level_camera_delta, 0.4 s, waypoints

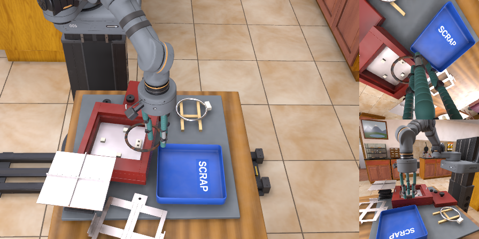R -15 919 791, 4 100 1, 99 -4 -10, 37. Base. Camera 1895, 3 73 68, 100 -5 0

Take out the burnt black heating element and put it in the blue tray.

R591521460499499493489 B500499500
